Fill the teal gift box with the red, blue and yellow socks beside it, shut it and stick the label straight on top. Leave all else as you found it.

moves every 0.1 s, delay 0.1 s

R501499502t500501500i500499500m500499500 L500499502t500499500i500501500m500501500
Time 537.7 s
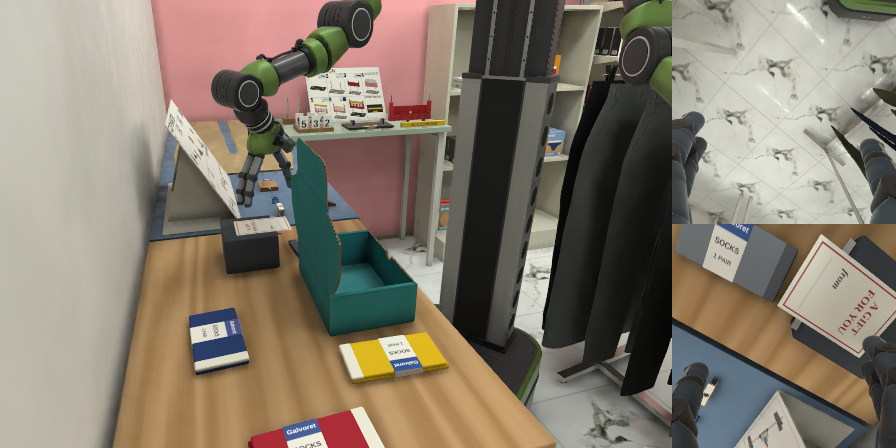C523 R465588498500600500442500419126t500425646i512574647m488574647e508502545 L669588406500600500558500581126t500575645i512426647m488426647e651515477

R499501502498498501500t500509500i500491500m500491500 L497500503500503500500t500491500i500509500m500509500
R496504502496495502500t500512500i500488500m500488500 L493503505500507501500t500488500i500512500m500512500
R492509505492489505500t500511499i500489499m500489499 L483507509499514503500t500489500i500511500m500511500
R489514508488484507500t500510499i500490499m500490499 L473512514499523505500t500489500i500511500m500511500
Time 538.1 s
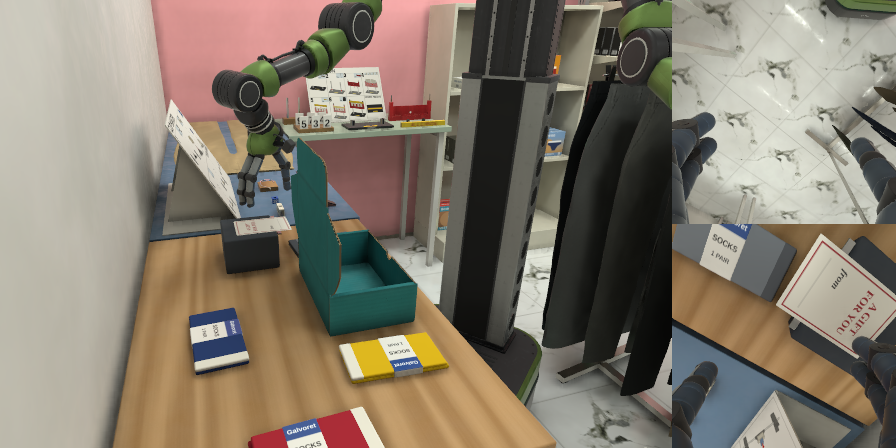C523 R464589498499600498444498417111t500435646i512563647m488563647e509503546 L668588407500600500562500579112t500565646i512436647m488436647e650516478

R490515513485480509500t500511500i500489500m500489500 L463513521498530506500t500489500i500511500m500511500
R494513520484480510500t500512500i500488500m500488500 L456511526498535507500t500489500i500511500m500511500
R501508527485480510500t500512500i500488500m500488500 L450505531499538507500t500489500i500511500m500511500
R509502533487482510500t500512500i500488500m500488500 L446499535499539507500t500489500i500511500m500511500
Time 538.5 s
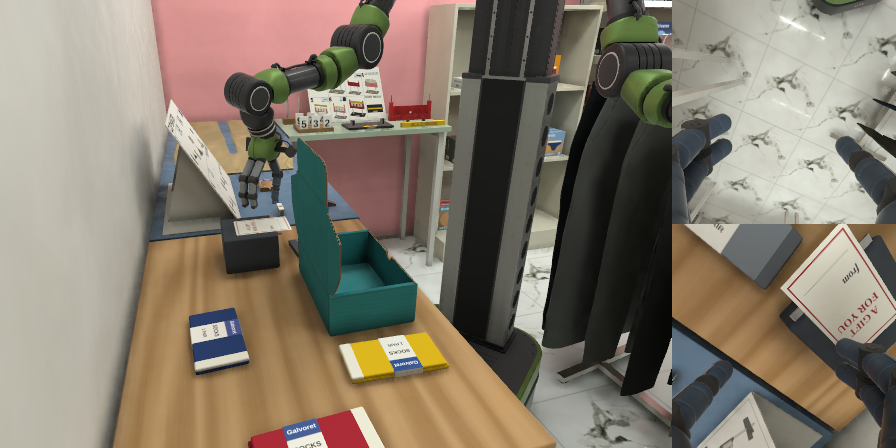C523 R461593501492598481463480409084t500449645i512550647m488550647e516514556 L656592413493600500583506555086t500552646i512449647m488449647e646522487

R516496538488482509500t500512500i500488500m500488500 L442492540500540507500t500489500i500511500m500511500
R523492544489483509500t500512500i500488500m500488500 L440487544501539507500t500489500i500511500m500511500
R529488550490482510500t500504500i500498500m500498500 L438482548502539507500t500489500i500512500m500512500
R535485555490481510500t500508499i500494499m500494499 L437479551502539507500i500507500m500507500
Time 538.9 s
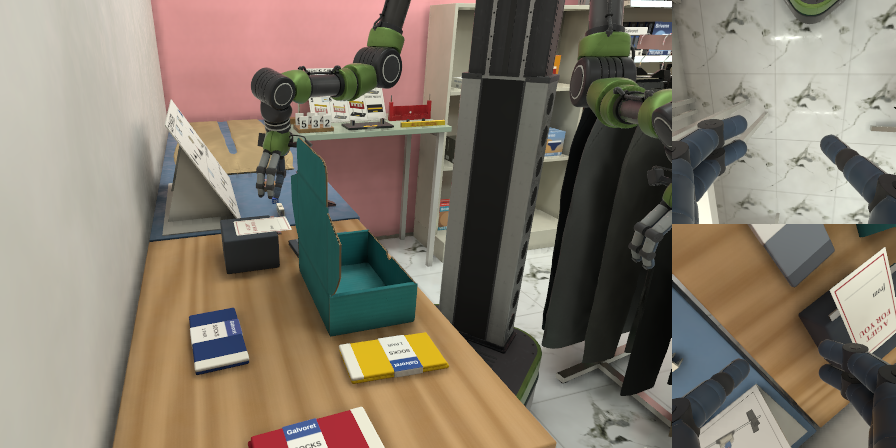C523 R466592513487593466484465408056t500463646i512536647m488536647e530528573 L637590426486599505598513515059t500538646i512463647m488463647e641530504

R538483560491480511500t500504500i500496500m500496500 L438479552503538507500t500492498i500507499m500507499
R540483562491479511500t500505500i500495500m500495500 L441480552504537507500t500496500i500504500m500504500
R536485556492481511500t500504500 L450484545504531506500t500492498i500507499m500507499
R529489545494484509500t500514497i500490498m500490498 L462488535503524505500t500483495i500513497m500513497
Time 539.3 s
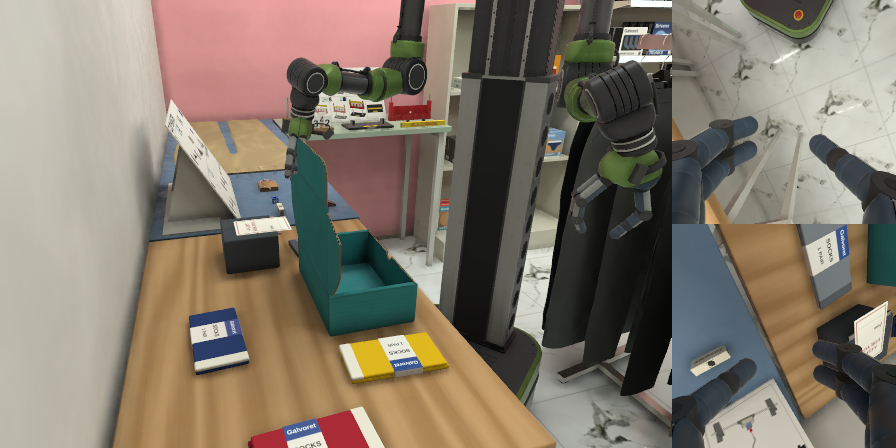C523 R478587531485588454509455411046t500468645i512532646m488532646e551535594 L617584442484598515595520474043t500530645i512470647m488470647e640533518

R519493529496489506500t500501500i500500501m500500501 L476493523502516504500t500496499i500503499m500503499
R511496516t500496501i500501501m500501501 Lt500506502i500497501m500497501
Ri500503501m500503501
hold
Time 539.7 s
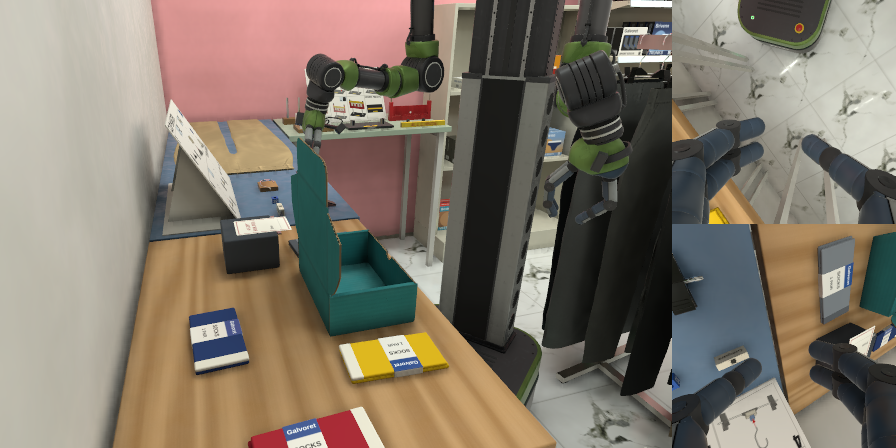C523 R484585540486584448523452415042t500471645i512530647m488530647e565534605 L610581450483597519588524458034t500526645i512474646m488474646e640534523

R501500501 L500499501
hold
hold
hold
L501499501
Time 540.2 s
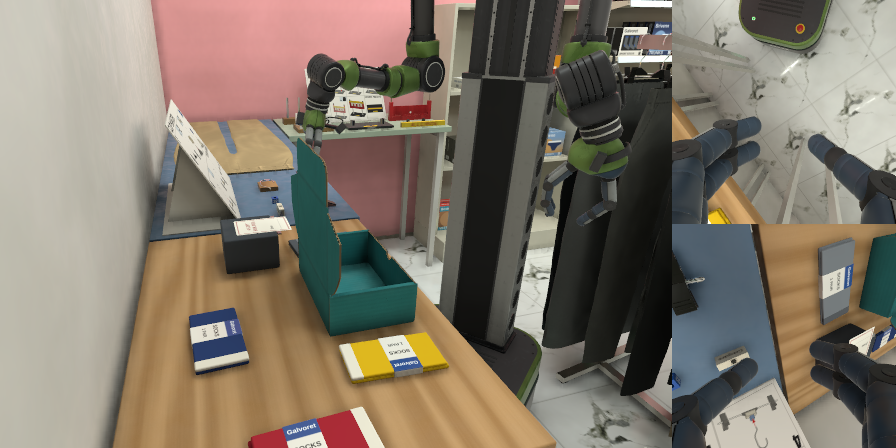C523 R484585540486584448523452415044t500469646i512530647m488530647e565534606 L609581450483597520587524458039t500529645i512473647m488473647e640534523

R501500502
L501499501
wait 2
R500499501
hold
R500498500 L500499501
R500494500e499494500 L500494501e499494499
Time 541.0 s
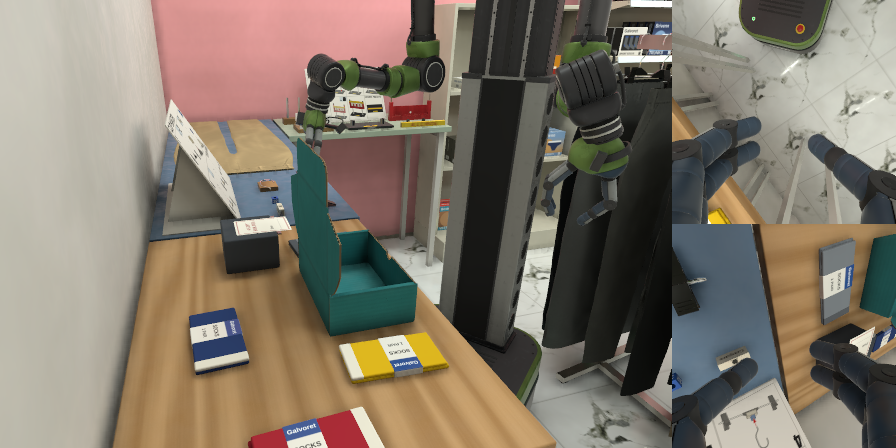C523 R484585541486584448523452415044t500469646i512530647m488530647e566534606 L609581450483597520588524458039t500529645i512473647m488473647e640534523

R501485501e499486500 L500485501e499486499
R501477501e500478500 L501477501e499478499
R501474501e500474500 L501473501e500474499
R501476501e499475500 L501476501e500475499
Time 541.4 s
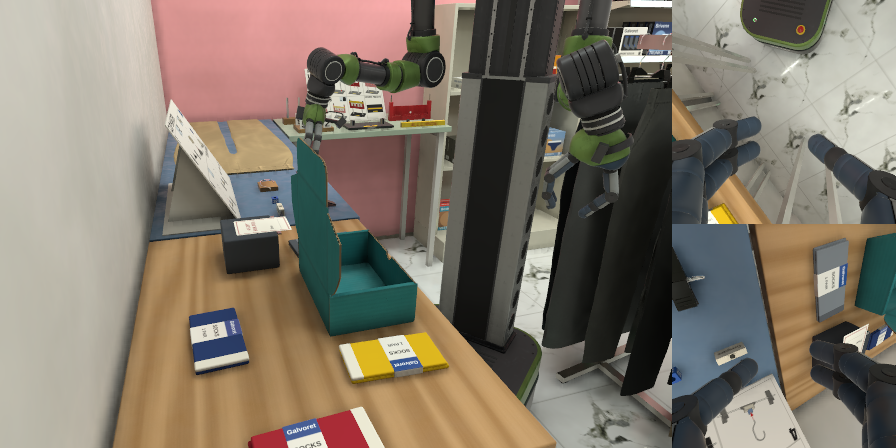C523 R484580541486584448523452415044t500469646i512530647m488530647e566531606 L609576450483597520588524458039t500529645i512473647m488473647e640531523

R501484501e499483499 L501484501e500482499
hold
L500497501
hold
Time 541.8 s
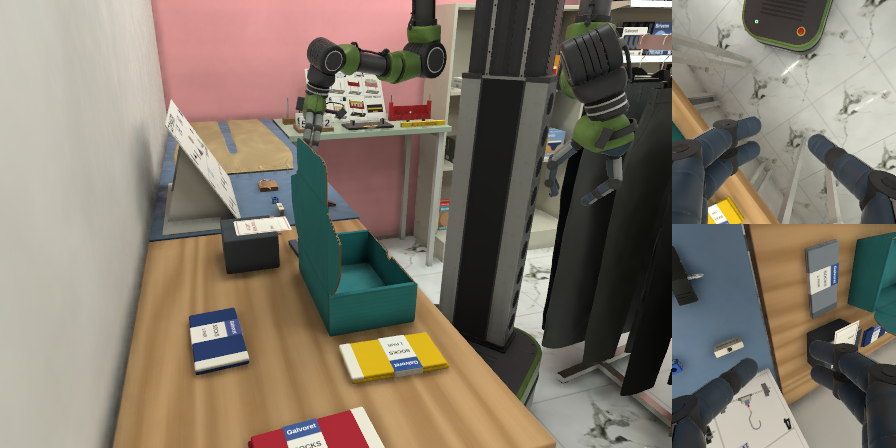C523 R484575541486584448523452415044t500469646i512530647m488530647e566524606 L609572450483597520588524458040t500529645i512473647m488473647e640524523

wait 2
R500499501
L501499501 B502502498
B507506493
B513512486
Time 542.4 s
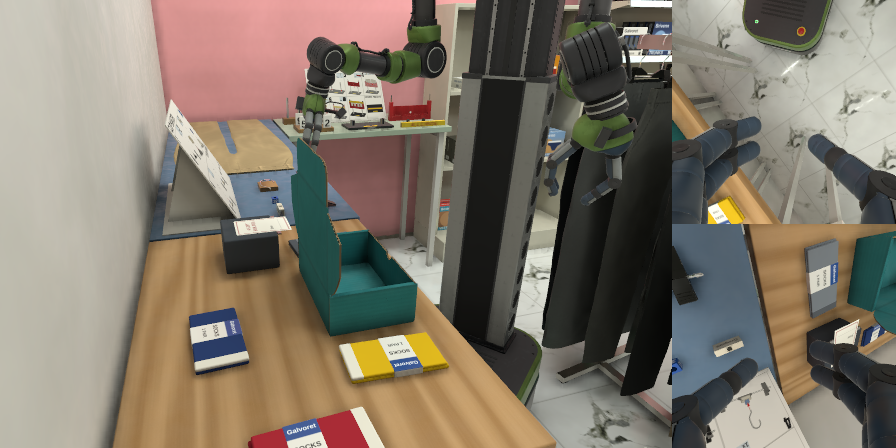C523 R484575541485584448523452415044t500469646i512530647m488530647e566524606 L609571450483597520587524458040t500529645i512473647m488473647e640524523

B519517480
L501502497501500500500 B525522474
B531527469
B536531463
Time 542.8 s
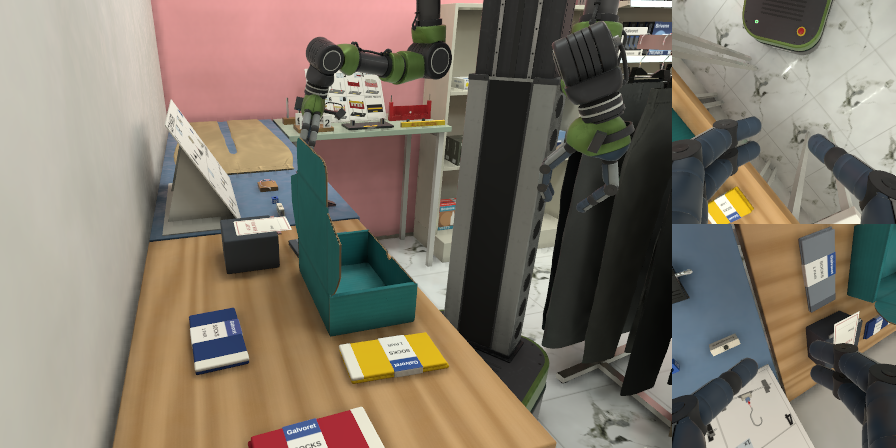C523 R483575538482584449517452414044t500469646i512530647m488530647e568524598 L601571438484597521584524452040t500529645i512473647m488473647e638524512

B541535458
B545538454
B548541451
B551542448
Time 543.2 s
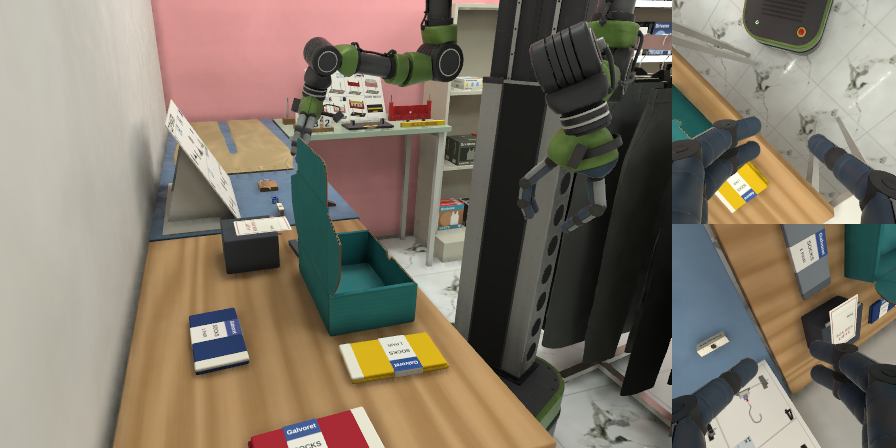C523 R479575531476584452506452412044t500469646i512530647m488530647e571524581 L585571417487596523578524442040t500529645i512473647m488473647e630524487

B554544446
B556546444
B556547443
L500499500 B556547443
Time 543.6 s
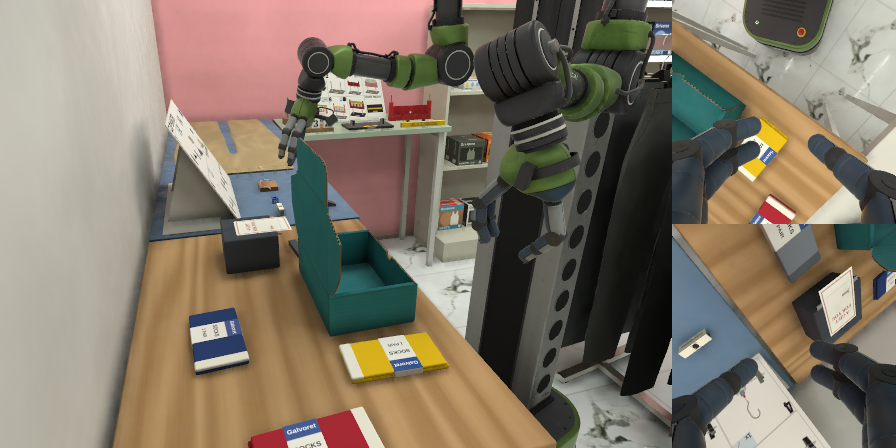C523 R474575523468584457492452413044t500469646i512530647m488530647e573524559 L559571394491596525567524430040t500529645i512473647m488473647e616524456

B556546444
B555545445
B552543446
B549541449
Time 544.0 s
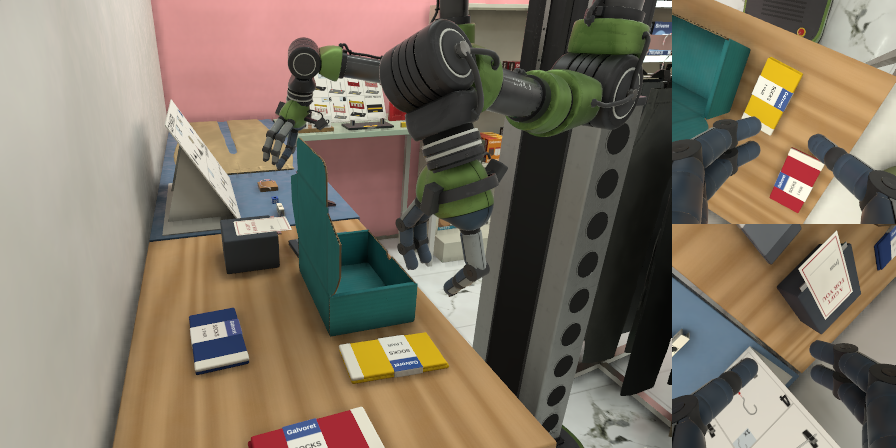C523 R467575516462584463478452415044t500469646i512530647m488530647e570524535 L530571374495596526555524420040t500529645i512473647m488473647e596524426

B546539453
B543536457
B538532461
B532528467
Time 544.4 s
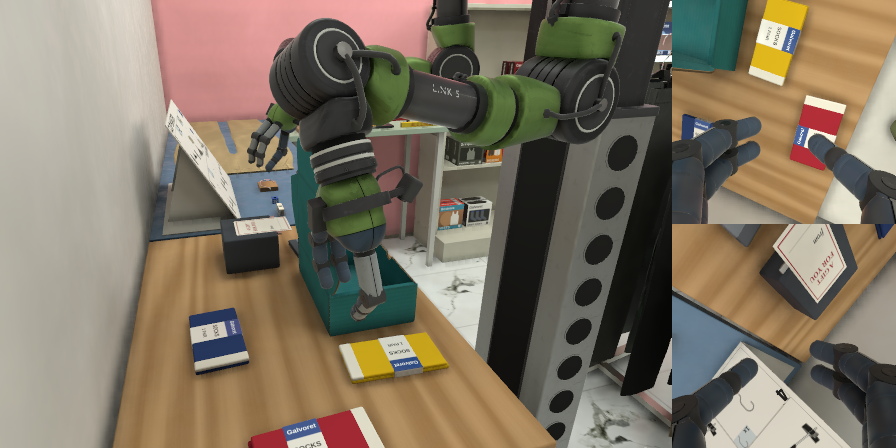C523 R460575511457584468466452419044t500469646i512530647m488530647e566524515 L504571363499596527544524413040t500529645i512473647m488473647e575524404

B527524472
B521519478
B515514484
B509508490
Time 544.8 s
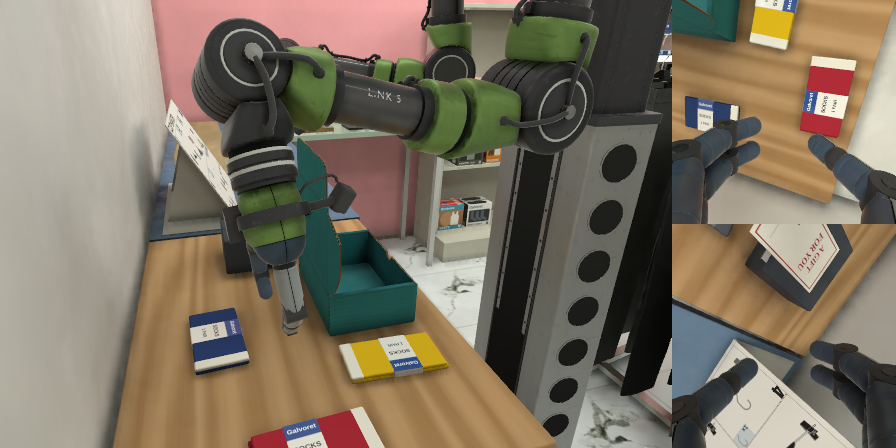C523 R456575509455585472460452422044t500469646i512530647m488530647e561524504 L488572358501596527537524410040t500529645i512473647m488473647e562524392

hold
hold
hold
hold
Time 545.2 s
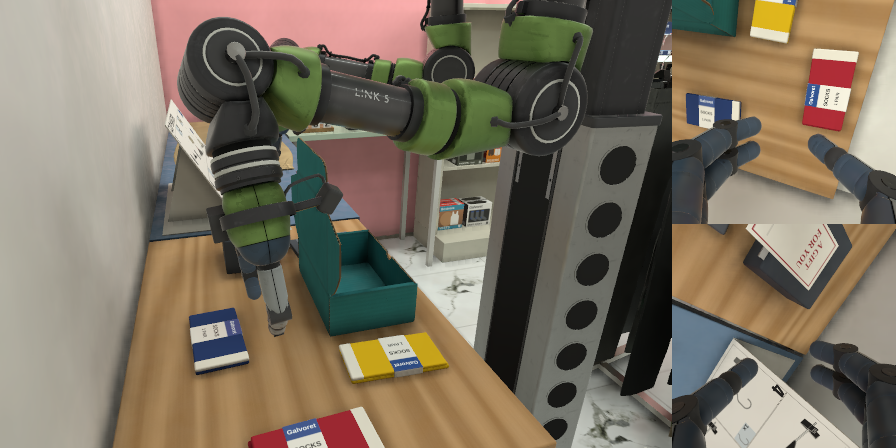C523 R456575509454584472459452422044t500469646i512530647m488530647e560524501 L486571358501596527536524410040t500529645i512473647m488473647e559524390

hold
hold
hold
hold
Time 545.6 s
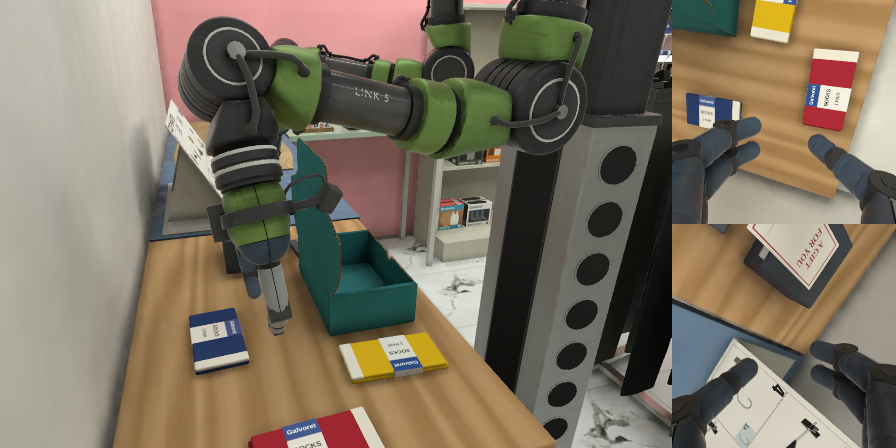C523 R456575509454584472459452422044t500469646i512530647m488530647e560524502 L486571357501596526536524410040t500529645i512473647m488473647e558524390

hold
L501500502
L496504506
L490511512
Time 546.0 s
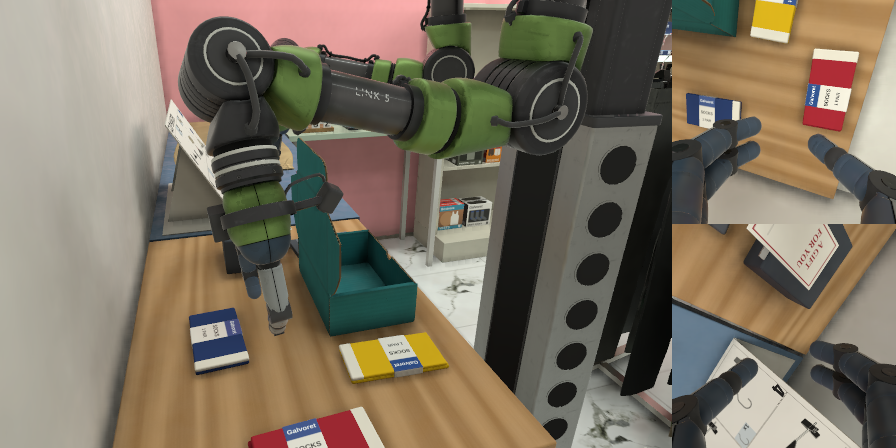C523 R456575509454584472459452422044t500469646i512530647m488530647e560524502 L486571358501596526536524410040t500529645i512473647m488473647e558524390

L480522523
L471533534
L463541544500500500500
L460545550
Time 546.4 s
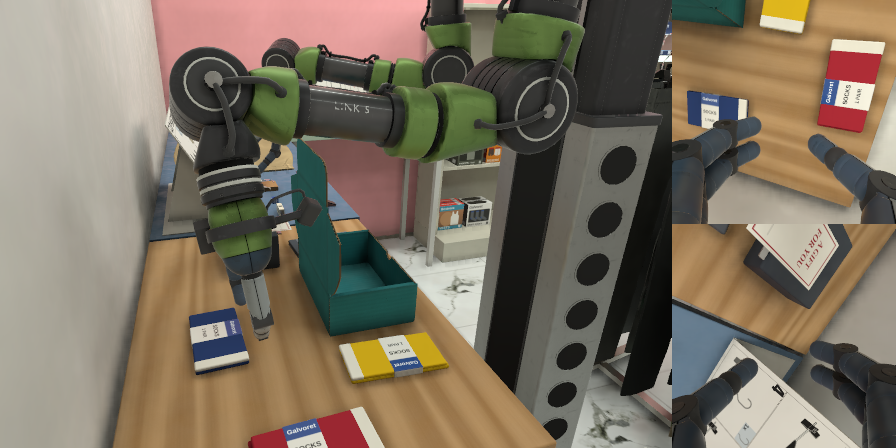C523 R456575509454584472459452422044t500469646i512530647m488530647e560524502 L479579365502596526536524410040t500529645i512473647m488473647e556524390

L460545552
L464543550
L471534541
L479525530
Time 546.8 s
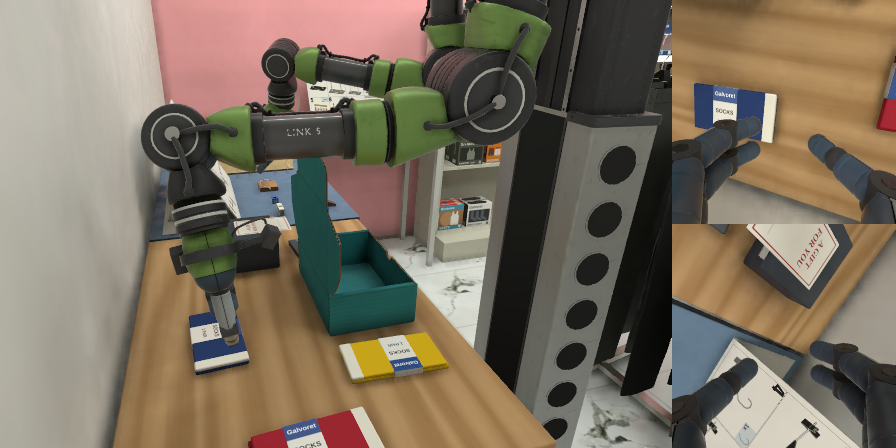C523 R456575509454584472459452422044t500469646i512530647m488530647e560524502 L466593381502596526536524410040t500529645i512473647m488473647e545522391

L488514518
hold
L500502503500500501500
hold
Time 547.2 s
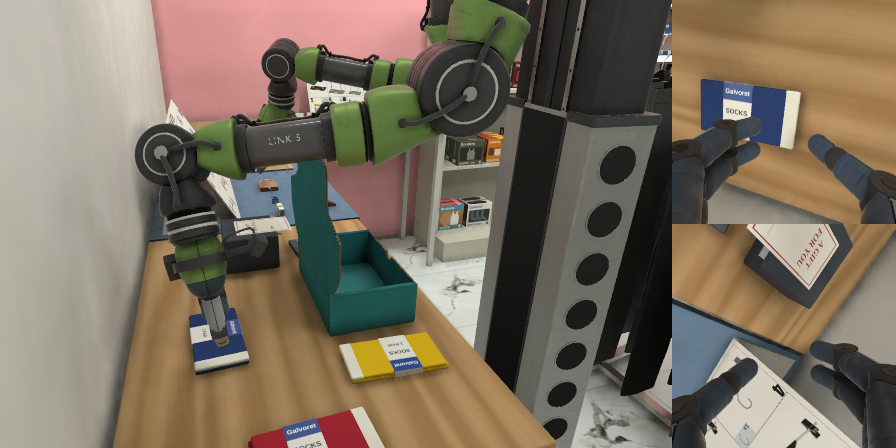C523 R456575509454584472459452422044t500469646i512530647m488530647e560524502 L462598387502596526536524410040t500529645i512473647m488473647e539520393

L501499500
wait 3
L500499500
hold
hold
